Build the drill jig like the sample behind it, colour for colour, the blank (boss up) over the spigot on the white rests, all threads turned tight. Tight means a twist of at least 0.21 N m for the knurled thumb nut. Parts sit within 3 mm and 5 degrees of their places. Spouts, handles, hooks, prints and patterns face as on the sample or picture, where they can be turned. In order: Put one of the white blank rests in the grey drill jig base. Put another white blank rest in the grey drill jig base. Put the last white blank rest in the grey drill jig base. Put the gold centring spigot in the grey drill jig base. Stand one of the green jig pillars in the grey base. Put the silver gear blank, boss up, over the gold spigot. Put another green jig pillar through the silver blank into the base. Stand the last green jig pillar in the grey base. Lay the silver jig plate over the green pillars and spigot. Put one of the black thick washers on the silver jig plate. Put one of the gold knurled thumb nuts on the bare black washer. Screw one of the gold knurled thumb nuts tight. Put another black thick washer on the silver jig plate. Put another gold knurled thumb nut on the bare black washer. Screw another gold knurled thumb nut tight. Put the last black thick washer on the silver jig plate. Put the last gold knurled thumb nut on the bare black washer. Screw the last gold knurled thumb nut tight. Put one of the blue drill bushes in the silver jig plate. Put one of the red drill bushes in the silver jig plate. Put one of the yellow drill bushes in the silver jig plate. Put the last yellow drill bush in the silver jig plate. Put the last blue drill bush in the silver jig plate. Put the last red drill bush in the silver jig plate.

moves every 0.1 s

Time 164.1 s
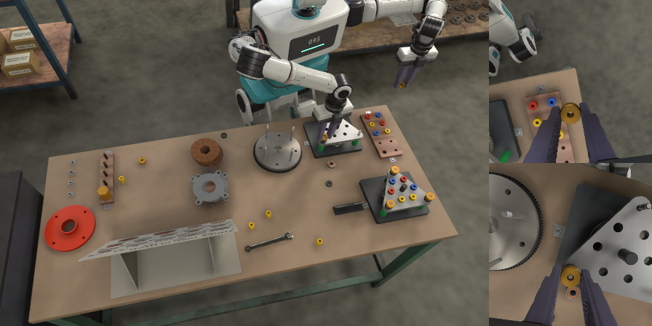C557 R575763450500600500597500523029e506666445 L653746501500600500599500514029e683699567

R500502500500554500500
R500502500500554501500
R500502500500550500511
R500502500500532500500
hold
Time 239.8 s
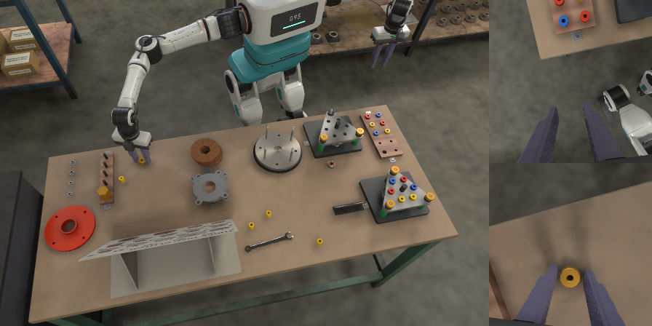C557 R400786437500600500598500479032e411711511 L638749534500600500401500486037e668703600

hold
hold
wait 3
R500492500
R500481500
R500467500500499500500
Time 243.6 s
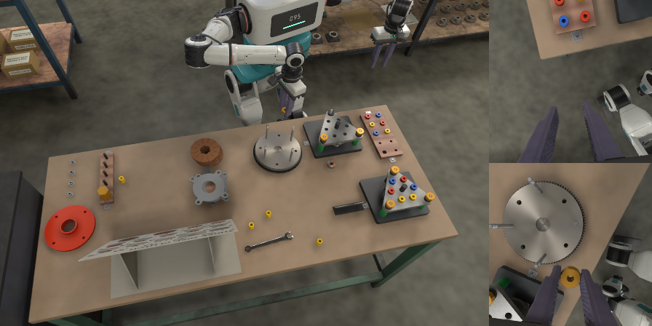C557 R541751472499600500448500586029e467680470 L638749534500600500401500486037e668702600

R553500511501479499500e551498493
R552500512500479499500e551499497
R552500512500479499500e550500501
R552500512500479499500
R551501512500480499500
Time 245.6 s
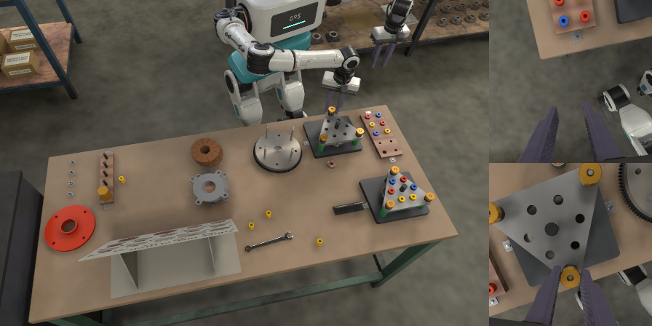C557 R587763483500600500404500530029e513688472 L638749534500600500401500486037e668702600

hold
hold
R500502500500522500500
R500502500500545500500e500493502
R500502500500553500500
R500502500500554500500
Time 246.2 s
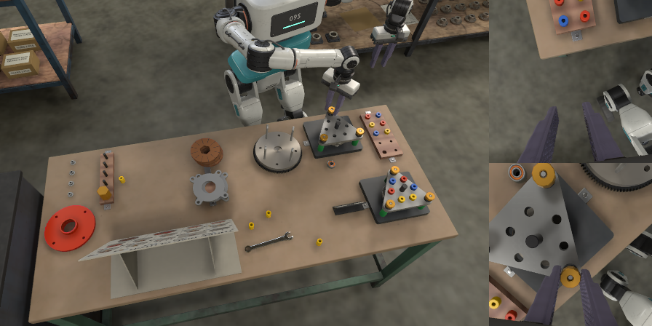C557 R587763483500600500432500573029e513686473 L638749534500600500401500486037e668702600

R500502500500554500500
R501502500500554500500e502490504
R501502499500554500500
R501502499500554500500
R501502499500555500500
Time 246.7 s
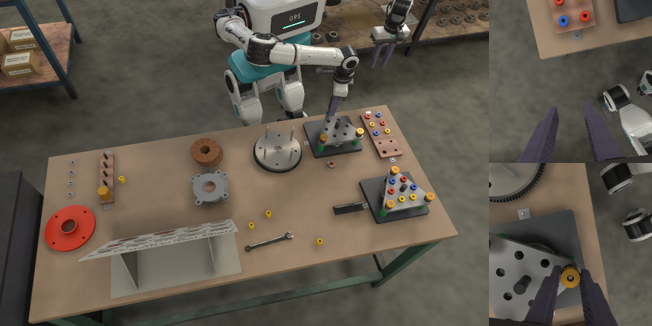C557 R586763483500600500525500597029e513681475 L638749534500600500401500486037e668702600

R501502499500555500500
R501502499500554501500
R501502499500554500500e504488507
R500502499500555500500
R500502499500555500500
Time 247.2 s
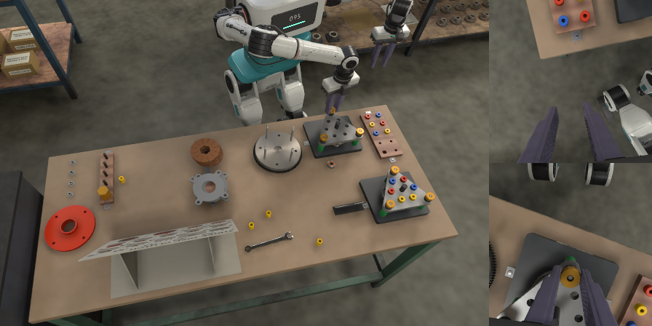C557 R587763483500600500596500530029e514676478 L638749534500600500401500486037e668702600

R500502499500554500500
R500502499500554501500
R500502499500554501500
R500502499500551501511
R500502499500532501500
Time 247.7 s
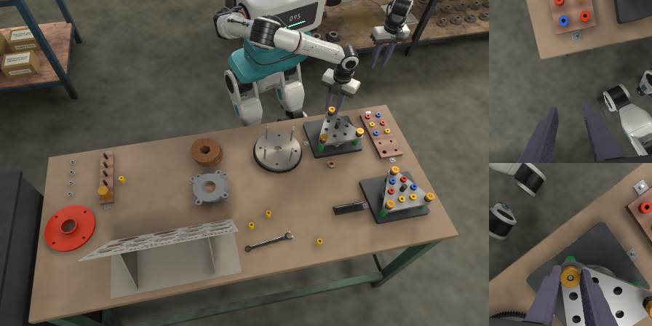C557 R587763483500600500577500437029e516670482 L638749534500600500401500486037e668702600

R500502499500512501500
hold
hold
R500500500500500500500
R499499500500499500500
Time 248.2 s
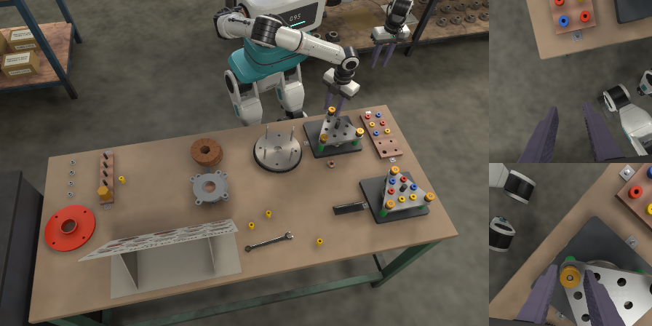C557 R587764483500600500570500429040e516670482 L638749534500600500401500486037e668702600

R499499500500492500500
R500500500500483500500
R500500500500469500500
R500500500500456500500
R500500500500450499500e497507494
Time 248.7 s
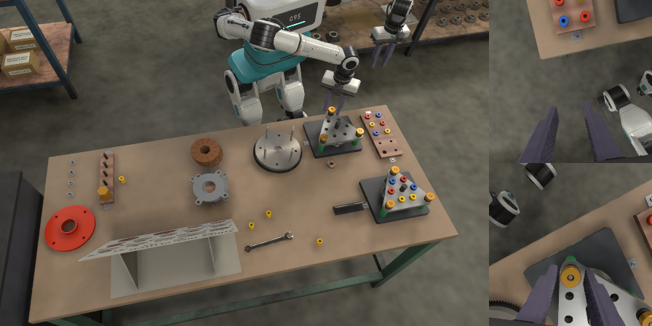C557 R587763483500600500594500467040e515673480 L638749534500600500401500486037e668702600

R500500500500450499500
R500500500500450500500
R500501500500449500500
R500500500500449500500
R500500500500450500500
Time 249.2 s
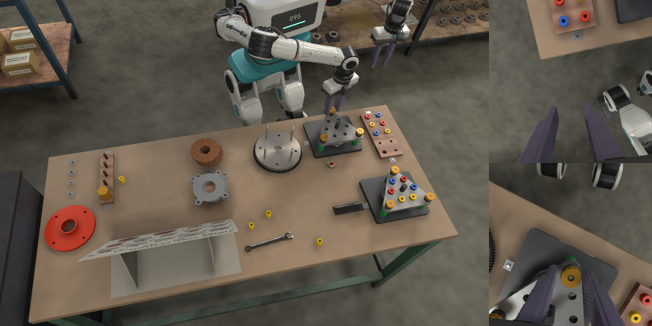C557 R587763483500600500581500558040e514678477 L638749534500600500401500486037e668702600

R500500500500450500500
R500500500500449500500
R500500500500449500500
R500501500500450500500
R500500500500450500500
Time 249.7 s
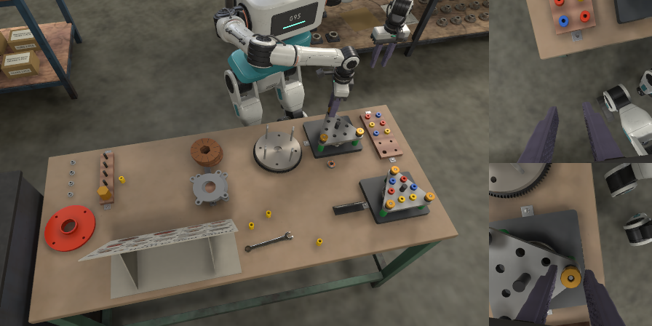C557 R587763483500600500500500600040e513684474 L638749534500600500401500486037e668702600

R500500500501450500500e499505498
R500500500501449500500
R500500500500449500500
R500500500500450500500
R500500500500450500500
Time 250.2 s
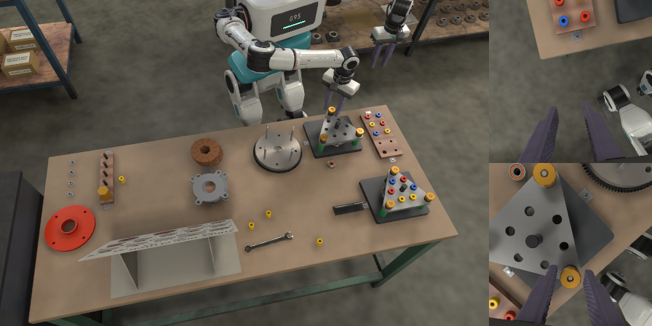C557 R587763483500600500419500558040e513687473 L638749534500600500401500486037e668702600

R500500500500449500500
R500500500500449500500
R500500500500450500500
R500501500500450500500e499504499
R500500501500449500500
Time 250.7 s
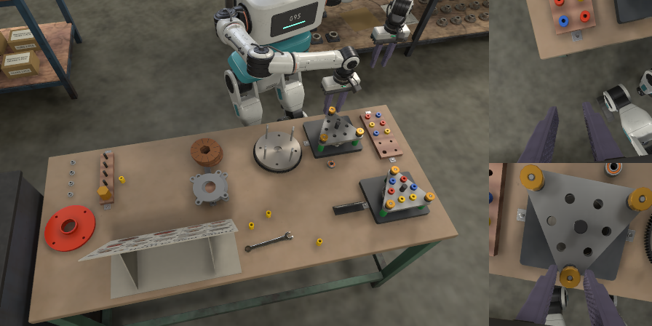C557 R587763483500600500406500467040e512691472 L638749534500600500401500486037e668702600

R500500500500449500500
R500500500500450500500
R500500500500453500500
R500500500500470500500
hold
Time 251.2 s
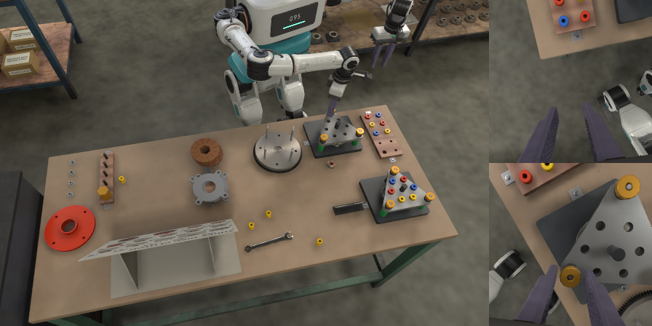C557 R587763483500600500460500408040e512694471 L638749534500600500401500486037e668702600

hold
R500500500500500500460
hold
hold
hold
hold
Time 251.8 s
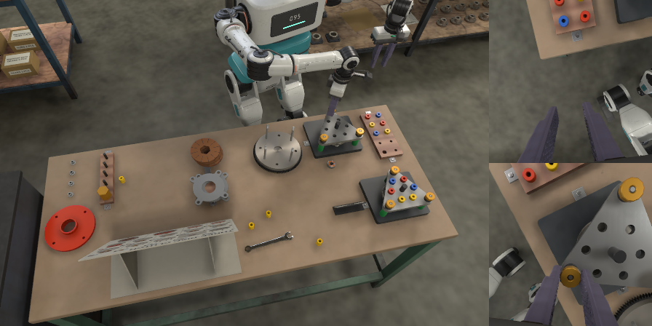C557 R587763483500600500462500408029e512694471 L638749534500600500401500486037e668702600

hold
R500500500500504500500
R500500500500522500500
R500500500500541500500e502492502
R500500500500550500500
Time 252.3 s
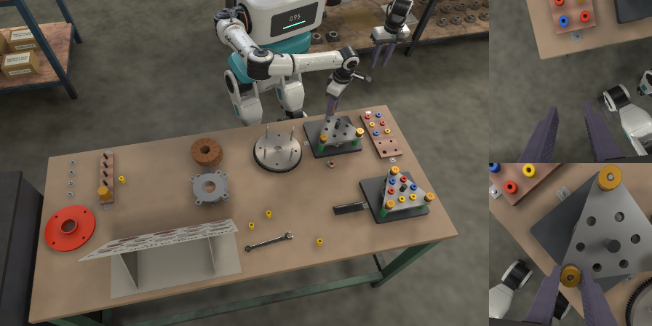C557 R587763483500600500434500424029e512692471 L638749534500600500401500486037e668702600

R500500500500552500500
R500500499500552500500
R500500499500552500500
R500500499500553500500
R500500499500553501500
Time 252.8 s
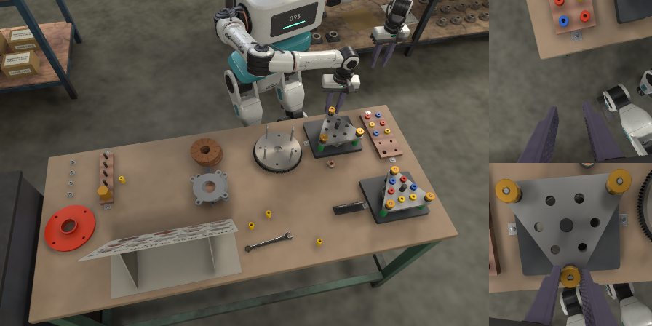C557 R587763483500600500401500513029e512689472 L638749534500600500401500486037e668702600

R499500499500552501500e501490503
R499500499500552500500
R499500500500552500500
R499500500500552501500
R499500500500552501500
